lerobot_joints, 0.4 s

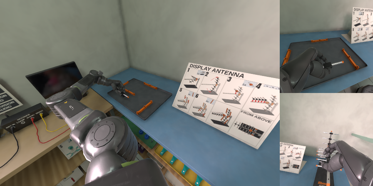R joints 75 33 3 107 73 -98 34, 486 -218 424, 26 64 -72, 86 18 47, 24, tips 15 28 124, 24 66 125, 6 66 125, -10 40 66, -22 39 59. L joints 106 126 -100 61 139 -80 -34, 131 701 90, 25 -58 -77, -92 -40 0, 7, tips 15 -32 124, 16 -63 125, 6 -44 68, -9 -40 59, -21 -40 54. Torso joints 215. Base. Head 69 34. Camera 82 85 516, 23 77 -60, 93 -36 -11
{"right_j1.pos": 75.5, "right_j2.pos": 32.8, "right_j3.pos": 2.8, "right_j4.pos": 107.0, "right_j5.pos": 73.0, "right_j6.pos": -98.4, "right_j7.pos": 33.9, "right_grip.pos": 25, "right_thumb_x.pos": 14.9, "right_thumb_y.pos": 27.6, "right_thumb_z.pos": 124.5, "right_index_x.pos": 23.7, "right_index_y.pos": 66.2, "right_index_z.pos": 125.4, "right_middle_x.pos": 6.2, "right_middle_y.pos": 66.0, "right_middle_z.pos": 125.3, "right_ring_x.pos": -9.9, "right_ring_y.pos": 40.2, "right_ring_z.pos": 65.9, "right_little_x.pos": -21.6, "right_little_y.pos": 38.9, "right_little_z.pos": 59.0, "left_j1.pos": 105.8, "left_j2.pos": 125.7, "left_j3.pos": -99.8, "left_j4.pos": 60.5, "left_j5.pos": 138.6, "left_j6.pos": -80.1, "left_j7.pos": -34.2, "left_grip.pos": 7, "left_thumb_x.pos": 14.7, "left_thumb_y.pos": -31.5, "left_thumb_z.pos": 124.2, "left_index_x.pos": 15.6, "left_index_y.pos": -63.3, "left_index_z.pos": 125.4, "left_middle_x.pos": 6.3, "left_middle_y.pos": -43.6, "left_middle_z.pos": 67.5, "left_ring_x.pos": -9.5, "left_ring_y.pos": -40.2, "left_ring_z.pos": 59.5, "left_little_x.pos": -21.2, "left_little_y.pos": -40.0, "left_little_z.pos": 54.1, "t1.pos": 215.5, "forward.pos": 0.0, "left.pos": 0.0, "turn_left.pos": 0.0, "pan.pos": 68.8, "tilt.pos": 34.4}

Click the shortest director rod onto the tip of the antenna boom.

{"right_j1.pos": 76.1, "right_j2.pos": 32.8, "right_j3.pos": 2.6, "right_j4.pos": 106.8, "right_j5.pos": 73.0, "right_j6.pos": -98.6, "right_j7.pos": 34.1, "right_grip.pos": 25, "right_thumb_x.pos": 15.1, "right_thumb_y.pos": 27.1, "right_thumb_z.pos": 124.2, "right_index_x.pos": 23.7, "right_index_y.pos": 66.2, "right_index_z.pos": 125.4, "right_middle_x.pos": 6.2, "right_middle_y.pos": 65.8, "right_middle_z.pos": 125.2, "right_ring_x.pos": -9.9, "right_ring_y.pos": 40.4, "right_ring_z.pos": 65.1, "right_little_x.pos": -21.4, "right_little_y.pos": 39.2, "right_little_z.pos": 58.7, "left_j1.pos": 97.8, "left_j2.pos": 132.9, "left_j3.pos": -93.4, "left_j4.pos": 88.0, "left_j5.pos": 138.0, "left_j6.pos": -66.6, "left_j7.pos": -19.0, "left_grip.pos": 0, "left_thumb_x.pos": 16.1, "left_thumb_y.pos": -45.5, "left_thumb_z.pos": 120.1, "left_index_x.pos": 17.6, "left_index_y.pos": -49.5, "left_index_z.pos": 121.3, "left_middle_x.pos": 6.3, "left_middle_y.pos": -43.6, "left_middle_z.pos": 63.8, "left_ring_x.pos": -10.5, "left_ring_y.pos": -41.4, "left_ring_z.pos": 56.8, "left_little_x.pos": -21.3, "left_little_y.pos": -41.3, "left_little_z.pos": 51.6, "t1.pos": 213.5, "forward.pos": -0.1, "left.pos": 0.1, "turn_left.pos": 0.0, "pan.pos": 68.7, "tilt.pos": 34.3}
